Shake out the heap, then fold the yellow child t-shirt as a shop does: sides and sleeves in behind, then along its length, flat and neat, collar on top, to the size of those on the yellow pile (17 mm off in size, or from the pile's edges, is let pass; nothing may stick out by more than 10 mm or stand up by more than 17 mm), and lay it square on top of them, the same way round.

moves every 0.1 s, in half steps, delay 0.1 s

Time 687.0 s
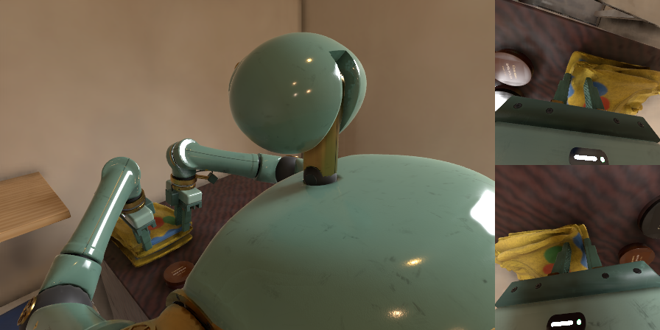C521 R445612424482598502568514428023e524578431 L425612405498598519429485569024e422590329

R498500500500500500497 L500500500500500500497
R500500500 L500500500
R500498500500500500497 L500500502500500500497
R500500502 L498500502
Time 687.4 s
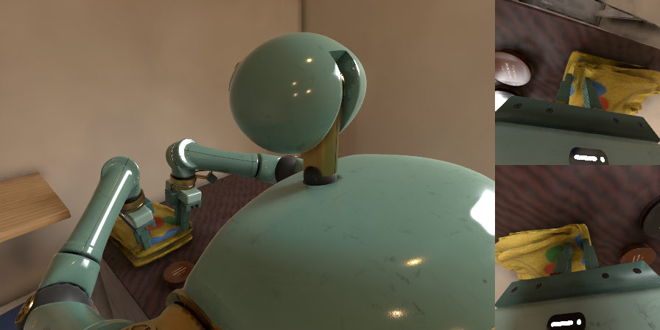C521 R445612424482598502568514428018e524578431 L425612405499598519429486569020e422589329

R498500502500500500497 L498500502500498500497
hold
R498500500500500500497 L498500502500500500497
R498500502
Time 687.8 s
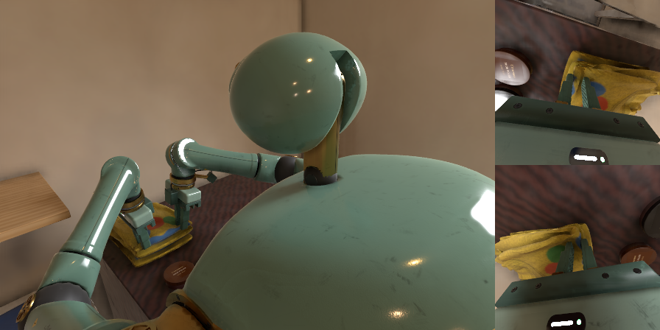C521 R444612425482598502568514428016e524577431 L425612405499598519429486569018e422589329

R498500502500500500497 L498500502500500500497
L498500502
R498502502500500500497 L498500502500500500497
L498500502
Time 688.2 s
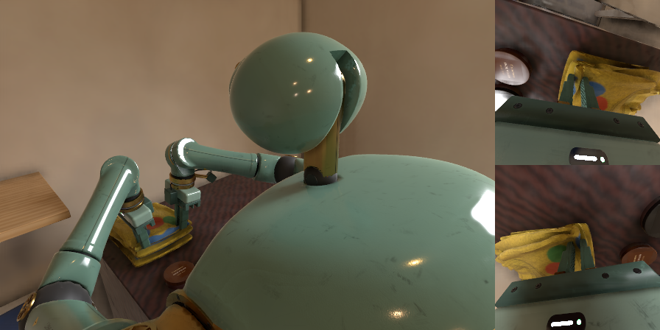C521 R444611425482598502568514428008e523577431 L424612405499598519429486569013e422589330

R498500502500500500497 L496502504500500500497
R498500502
L498500504500500500497
R498502502 L498500502
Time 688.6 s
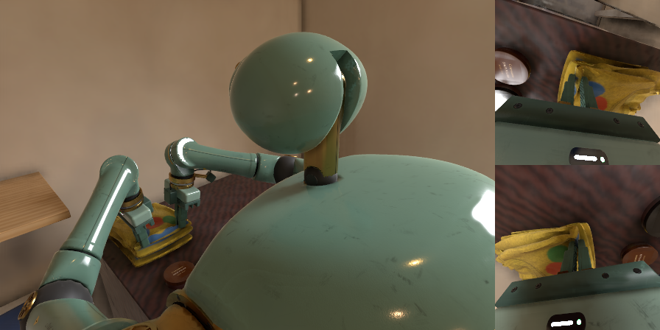C521 R444611425482598502568514428005e523577431 L424612406499598518429486569009e422589330

L498502502
R498500502500500500506
L500502502500500500497
L500502502
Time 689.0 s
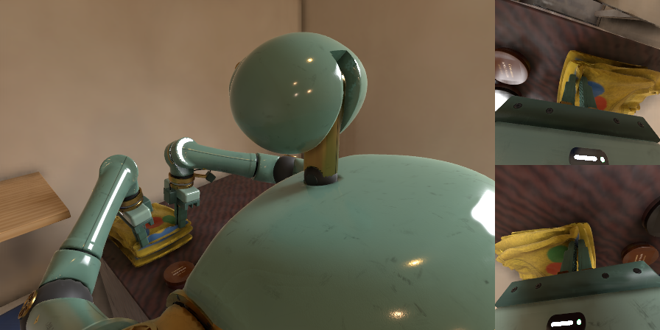C521 R443611425482598502568514428005e523577430 L424611406499598518429486569009e422588330

R500502502
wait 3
R500498500 L500500500
R500496500 L500498500
R502494500 L502496500
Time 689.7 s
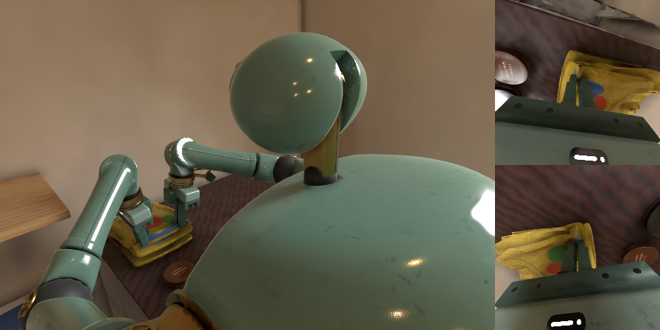C521 R443611425482598502568514428005e523577430 L423611406499598518429487569007e422588330

R502494498 L502494500
R504494496 L504496496
R506496492 L508498494
R508498492 L510498492
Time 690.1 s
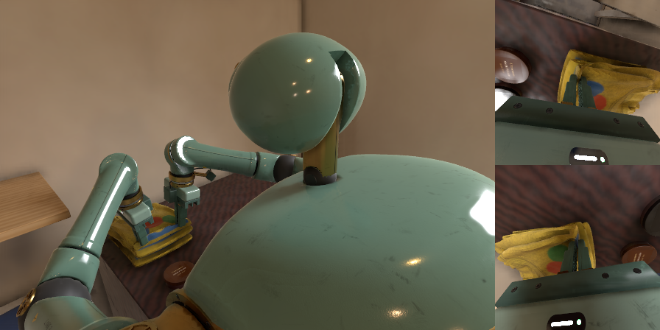C521 R444610425482598502568514428005e523576431 L424610406499598518429486569006e422587330

R510498492 L510498492
R510498492 L508498490
R508500490 L508500490
R508500490 L508498492
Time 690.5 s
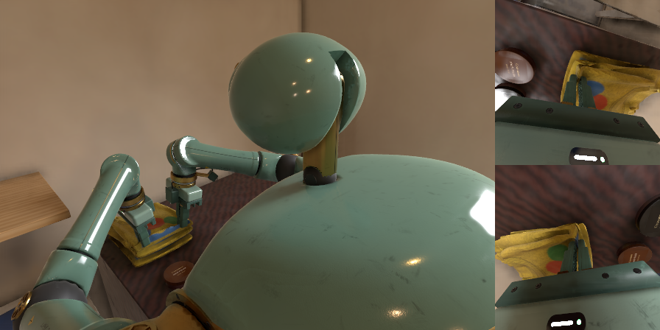C521 R446610423482598502568514428005e525576432 L426610404499598518429486569006e421588329

R508498492 L508498492
R510498492 L508498492
R508498492 L508500490
R506498494 L506500492
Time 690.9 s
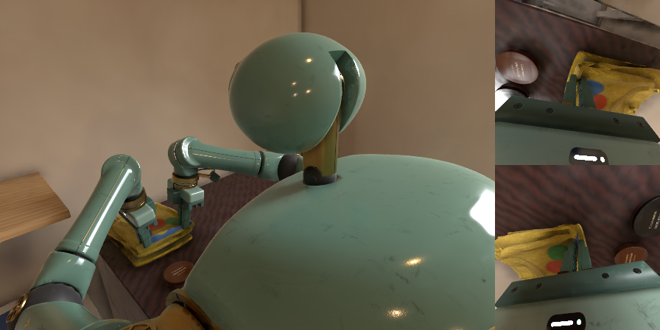C521 R447610422482598502568514428005e526576432 L427610403499598518429486569006e420588328

hold
hold
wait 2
R504500496 L504498498
R506500494 L506498496
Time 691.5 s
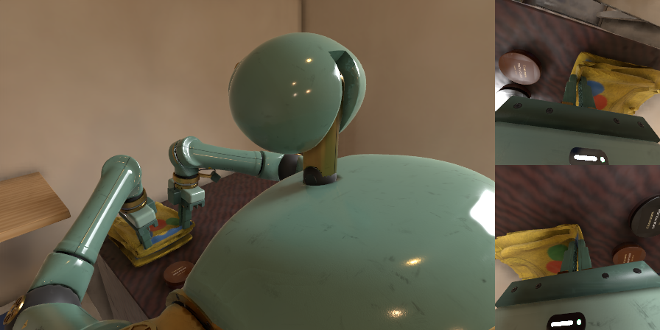C521 R447610421482598502568514428005e526576433 L428610402499598518429486569006e419588327

R506500494 L506498492
R506498494 L506498492
hold
L502500498
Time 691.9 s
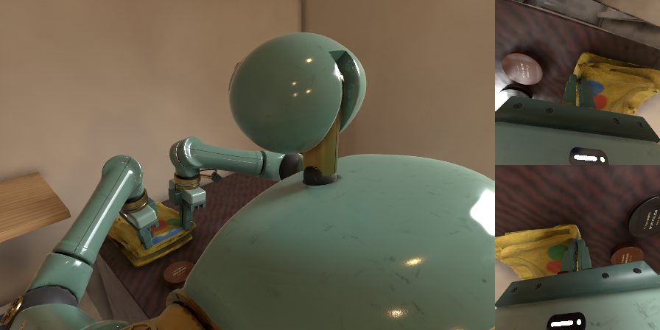C521 R448610420482598502568514428005e527576433 L429610401499598518429486569006e419588326

hold
hold
R502496496500500500522 L504496498500500500521
R504492496 L504492496
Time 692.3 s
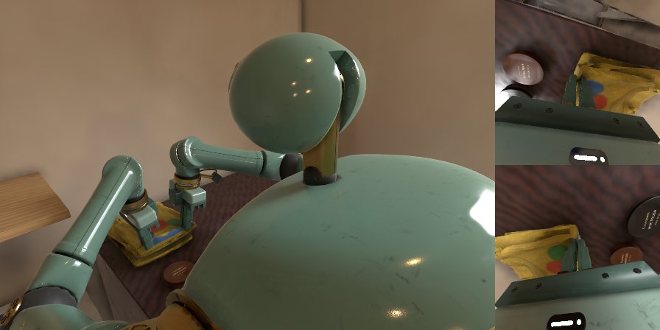C521 R449610420482598502568514428005e527576433 L429610401499598518429487569006e419588326

R506488496 L504488496
R504486496 L504486496
R502478498 L504478498
R502468498 L502468498
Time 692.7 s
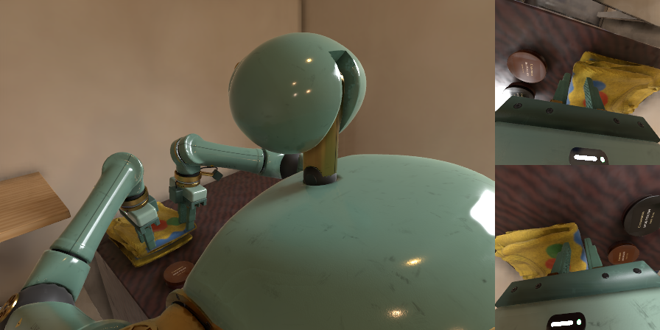C521 R449608419482598502568514428027e527575433 L430608400499598518429487569027e418586326

R502462498 L500460498
R500462498 L500462498e488460500
R500476500 L502476500e490470498
hold
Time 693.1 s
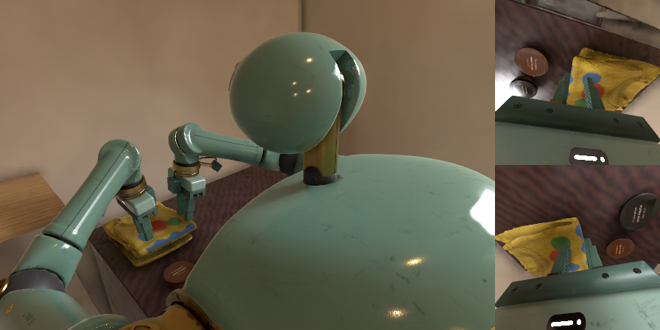C521 R449600419482598502568514428027e527570434 L430601400499598518429486569027e416580326

hold
hold
hold
hold
R486488514506498502540 L482488512502498506540
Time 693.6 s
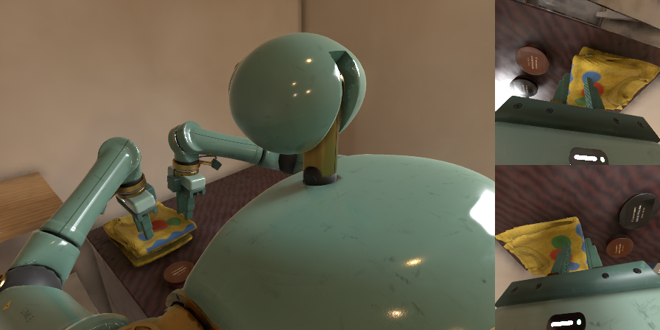C521 R449600419482598501568514428027e526569434 L430600400499598518429486569027e415578326

R471478533510496504540 L465478527504496512540
R463474541512496504540 L457474535504496516540
R463476539512496504540 L457474535504496516540
R463474539514496504529 L457472535506496516526
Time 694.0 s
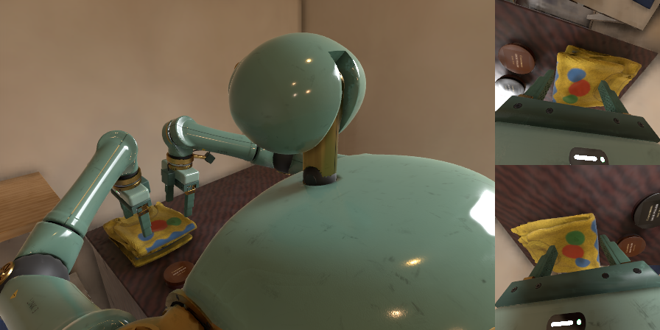C521 R444596426480598507570519431096e523567432 L422596405491598520429479567099e417575329

R463472541514494506500 L457472535506496516500e523490527
R463472539514494506500 L459474535506496516500
R463474541514496506500 L457472535504496516500
R461474541514496506500 L457470535506496516500
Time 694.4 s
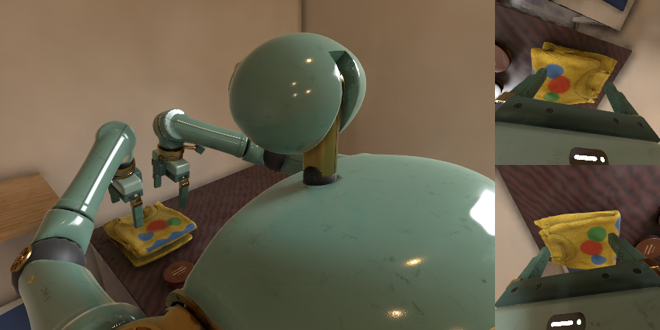C521 R436591434477596516572528436110e517564428 L413591413480595523430470564110e421572335

R465474537514496504500 L459474533506496514500
R479484523 L474482521504498510500
hold
hold
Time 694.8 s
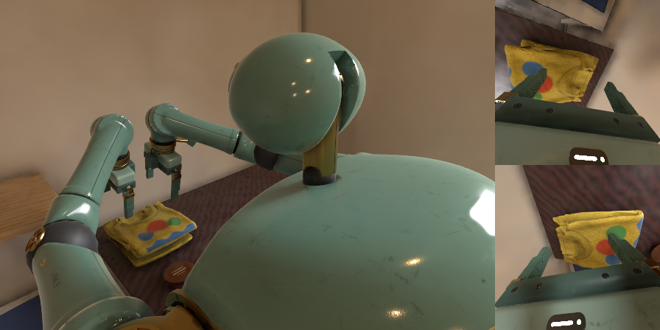C521 R430587441475594522572533439110e511561424 L406587418473593525431463562110e425567339

hold
hold
L500500500
R500498500
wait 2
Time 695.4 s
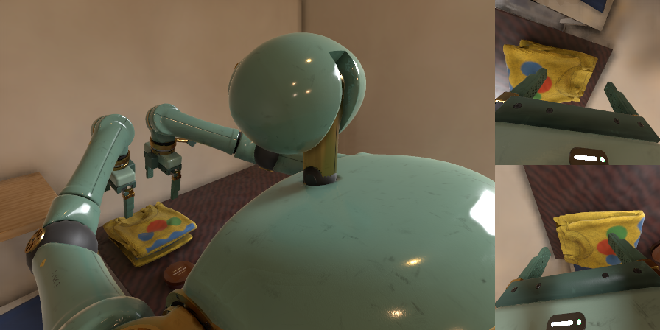C521 R430587441475594522572534439110e511561424 L406587418472593525431463562110e425567339

R500498498
hold
R500498500
R500506504502498502460 L496506500502494504460
R502520514504498506460 L488518500508484510460
R505530522506498508460 L480530502510476516460
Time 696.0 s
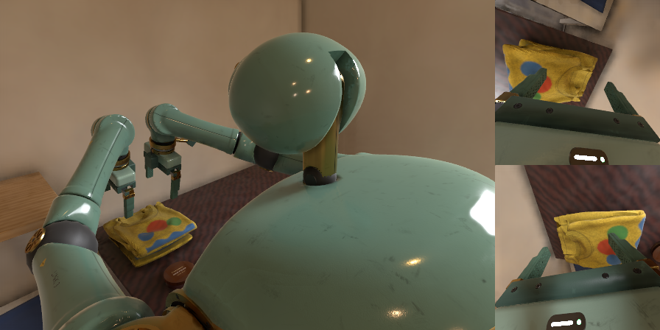C521 R429587441474594522572534440099e511561424 L406587418471592525431462561110e425568339

R505534524506498508460 L476534503512474518500
R505534522506496508460 L476534501512474518500
R505534522506496508462 L478532499512476518500
R504532520504498506500 L482530500508482514460
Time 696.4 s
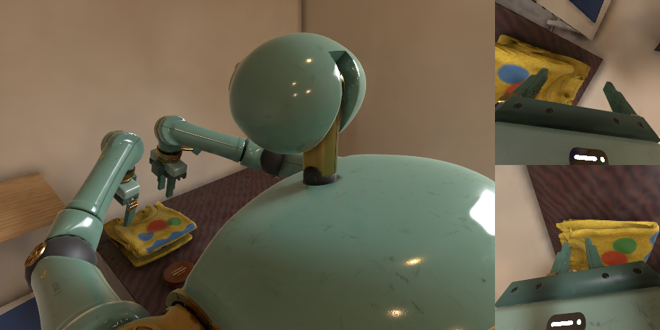C521 R430594446468591526571541443029e516568427 L401594419456586526426449544090e424574337

R502528512 L486528500504490508460
R500526506 L488526498502496502460
R500524506 L490526498500500500470
R502526506 L490524500
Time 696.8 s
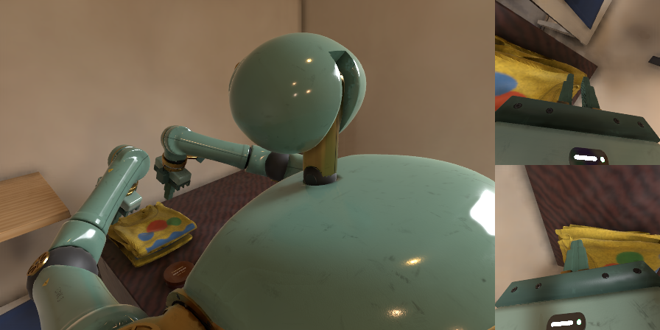C521 R430600449466590527571544445000e518572428 L398600419448582525426442535010e424578336

R502526506 L490524500
R500522504 L492522498
R500516500 L496518498
R500512498 L500512500
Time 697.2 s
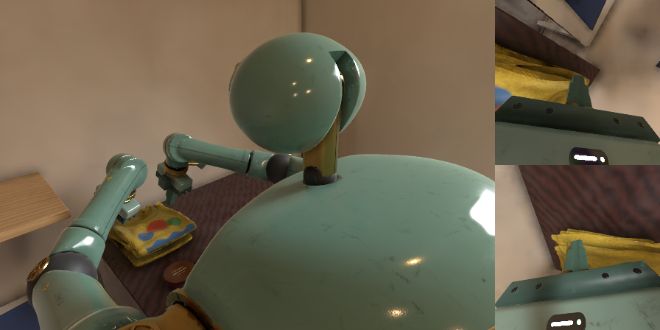C521 R430606450466590527571543444000e519575428 L396606419448582525426443536000e423580335

R502510500 L502510500
R502512500 L502512498
R500512498 L502512498
R500510498 L500512498
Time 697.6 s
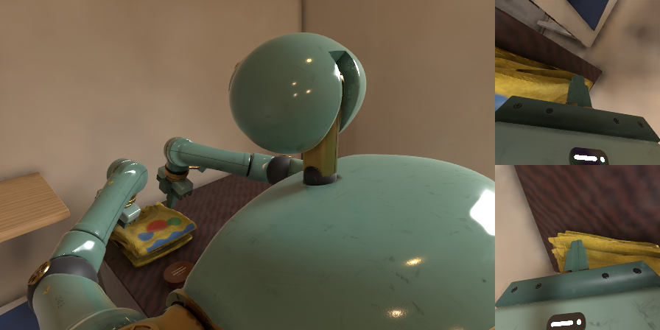C521 R430609451466590527571544444000e519576428 L396609419448582525426443536000e424581335

R502508498 L500508500
R502508500 L502506500
R500506500 L502506500
R500504498
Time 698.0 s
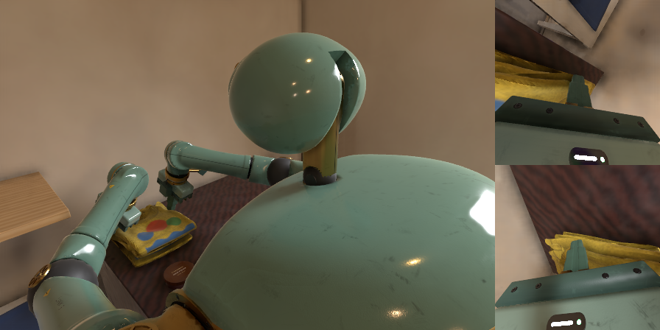C521 R430611450466590527571544445000e519578428 L395611419448582525426443536000e424582335

L500502498
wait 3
L502502500
R500500500
L502504500
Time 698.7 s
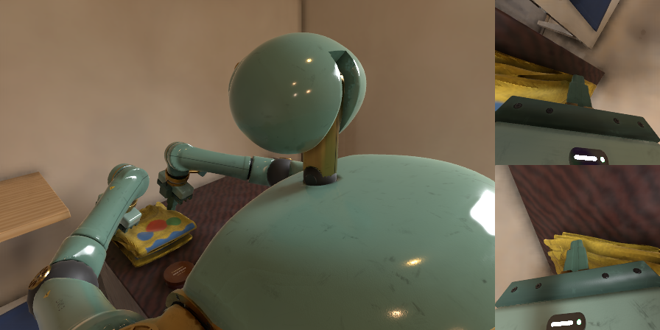C521 R430612450466590527571544445000e519578428 L396611419448582525426442536000e424583334

R500502498 L502504502
R498500496 L504504502
R496500494 L506504504
R494500494 L506504506
R496500496 L508504506
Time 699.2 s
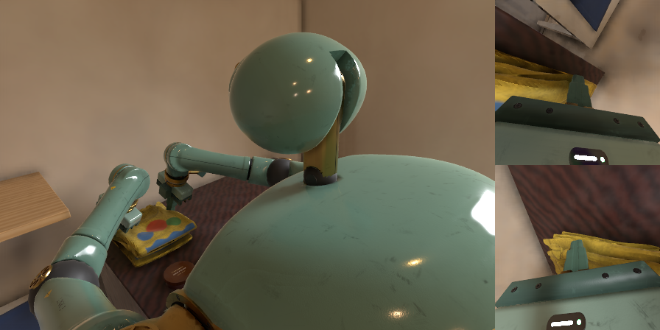C521 R430612450466590527571544445000e519578428 L396611419448582525427442535000e424583335

R496500496 L508504506
R496500494 L508504506
R494500494 L508504506
R494500494 L506504506
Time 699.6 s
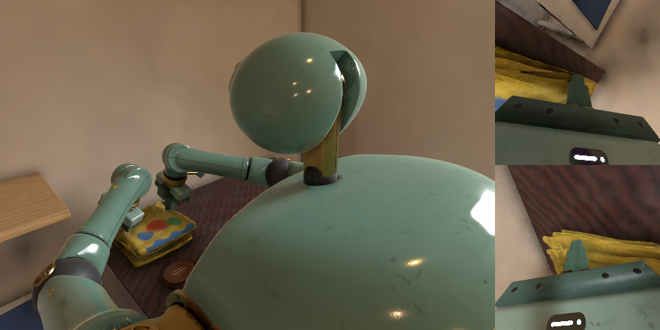C521 R429612449466590527571544444000e518578427 L397611420448581525427442535000e425582336

hold
hold
L504504502
hold
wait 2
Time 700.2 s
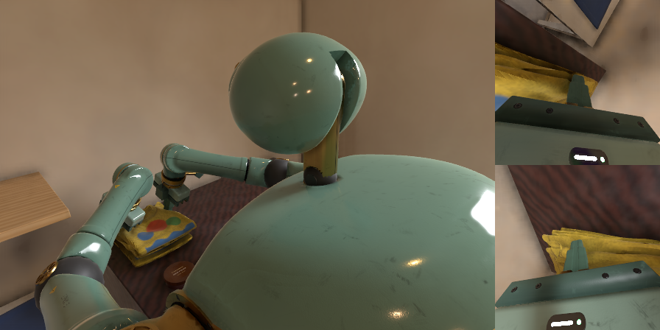C521 R428612448466590527571544445000e517578427 L397611421448581525427442535000e425582336

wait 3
L504504504
hold
R498500498 L506504504
R498500496 L504504504
R498500496 L504504504
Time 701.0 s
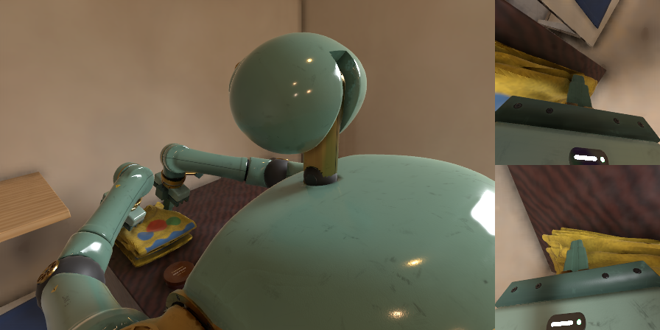C521 R428612448466590527571544445000e517578426 L398611421448582525427442535000e425582336

L504502504
R500494498 L504496504
R500488498 L502492502
R500484500 L502486500
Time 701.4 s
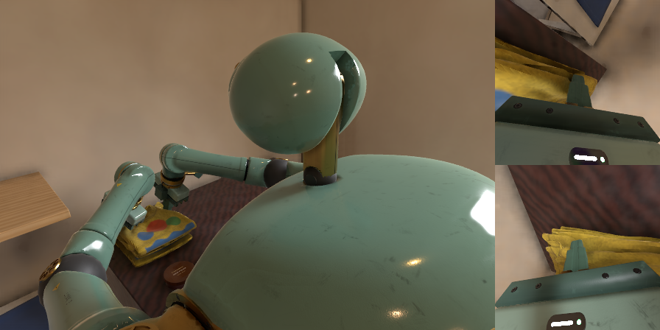C521 R428611447466590527571544445000e517578426 L398611422448582525426442536000e426582337

R500484500 L500484498
L500488500
hold
hold
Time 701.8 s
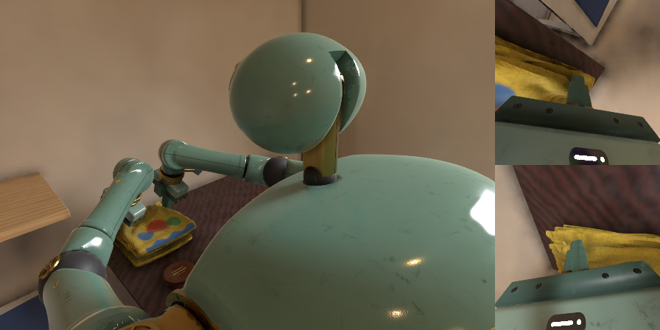C521 R427609447466590527571544445000e517576426 L398609422448582525426443536000e426580337

L502498498
hold
hold
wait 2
R502484494500500500540 L508484498500502498540
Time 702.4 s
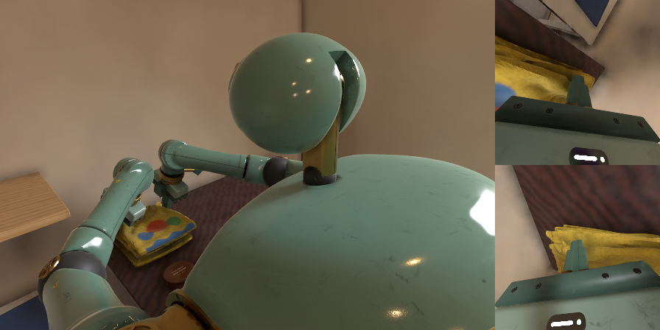C521 R427609447466590527571544445000e517576426 L398609422448582525426443536000e426580337

R502468492500502500540 L514470496498504496540
R502460490500502500540 L518462494498506494540
R502462488500502500540 L520464494498506494540
R502464488500502500540 L518464494496506494540
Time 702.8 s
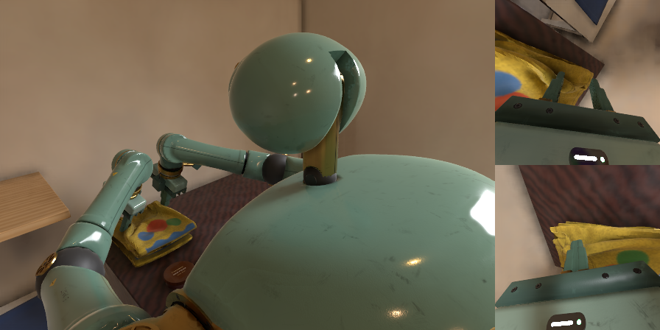C521 R428603446466590527570543444000e516574426 L401603421452584526426445539062e426579338

R502464490500502500540 L518464494496506494533
R502464490500502500540 L518464494498506496500
R502464490500502500540 L518466496498506496500
R502476492500502500540 L512478496
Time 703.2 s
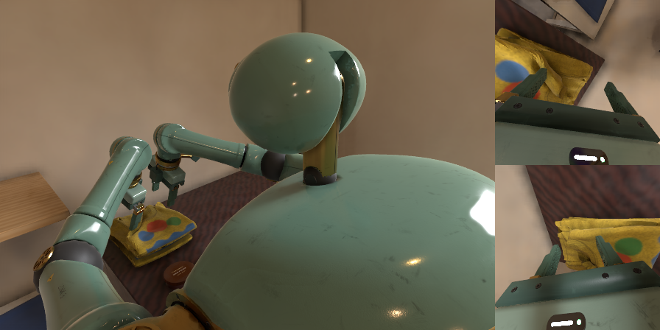C521 R428596444466590528569544443079e515570426 L404596420456586526426448543110e425576338

R500492496500502500530
hold
hold
R502498500 L500498500
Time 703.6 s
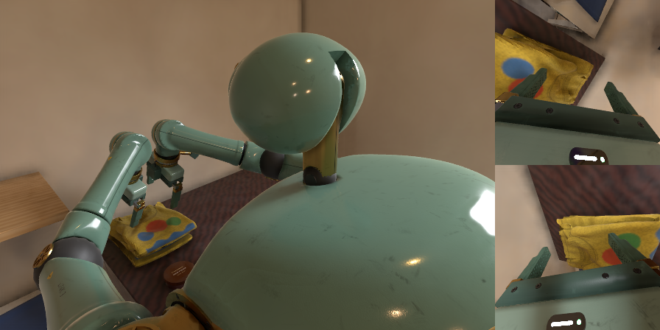C521 R428594443467590528569544442110e515568426 L405594420457586526426450544110e425575338

R498502504500498498460 L496502502498502496460
R488510512496498496460 L490510506494502490460
R478516517494496494460 L484518508492504486460
R476518519494496494460 L482520508492504486500
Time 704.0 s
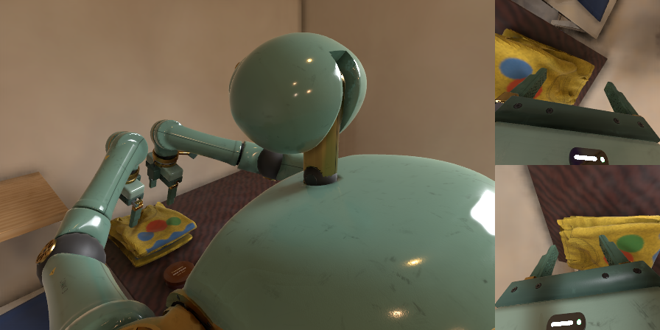C521 R426595445468591526570541442069e513568425 L404595421461589524424454546110e426573340

R478518519494496492460 L484518510492506486500
R478518519494498492486 L484516510492506486500
R482518514 L488518508494504488460
R490518506 L492516504498502494460
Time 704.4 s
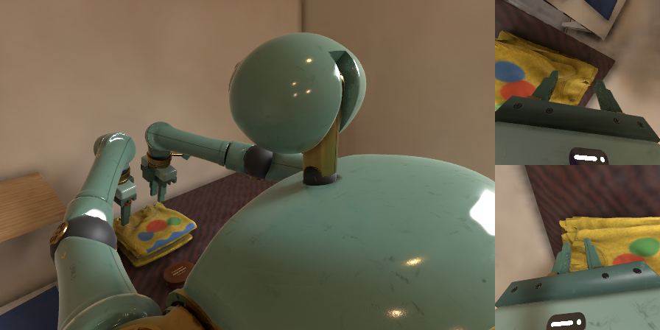C521 R421600449473594521574534442026e505564417 L400600423472594519422466552069e430568343

R498516504 L496514502500500500470
R500516502500498500500 L498516500
R498516502 L498518500
R496516500500500500500 L496516500
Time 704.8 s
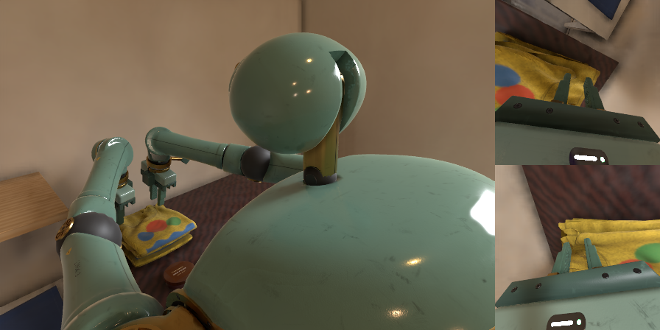C521 R421603450473594521574534442026e503564415 L399604423473595518421467553026e432567345

R498514500 L498514500
R500512500 L500512500
R502510500 L502510500
R502508500 L502508498
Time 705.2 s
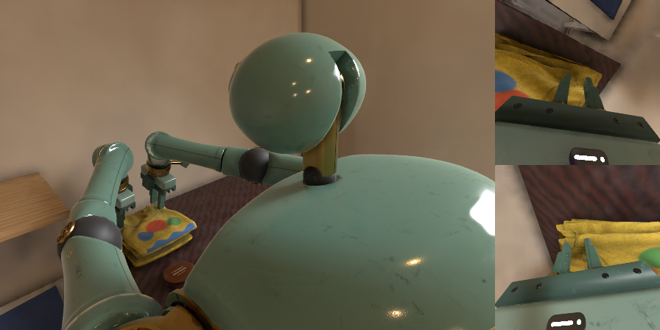C521 R420607450473594521574534442026e502565414 L399607424473595518421467553026e432569345

R500506498 L500508498
R500508498 L500508498
R500508498 L500508500
R502508500 L502508500
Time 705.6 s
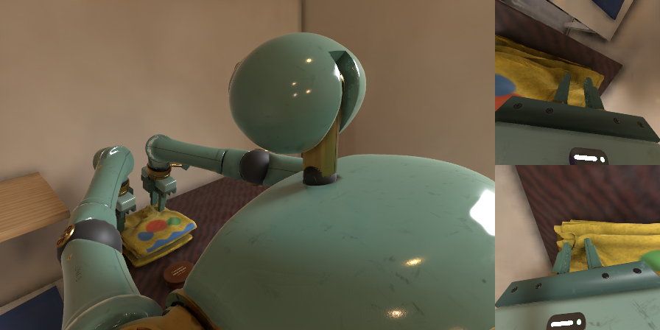C521 R420609450473594521574534442026e502566414 L399609423473594518422467553026e432570344

R502506500 L502508500
hold
hold
hold
R500494500 L500492500
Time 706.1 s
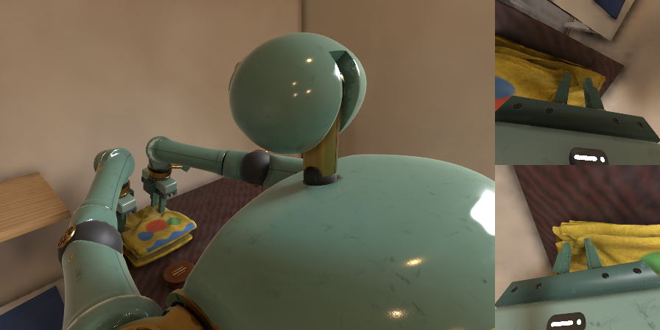C521 R420609450473594521574534442026e503567414 L399610424473594518422467553026e432571344

R500486500 L500484498
R500480500 L500480498
R500480498 L500480500
hold
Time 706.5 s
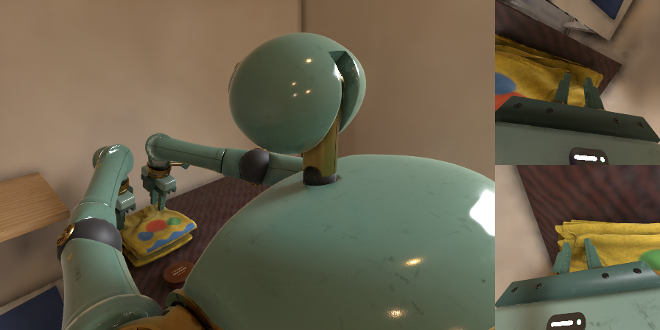C521 R420607450473594521574534442026e502566414 L399607423473594518421467553026e432570344

hold
hold
R502496498496502496510 L508498496494500492510
R506496494494504492500 L514496494490500486500
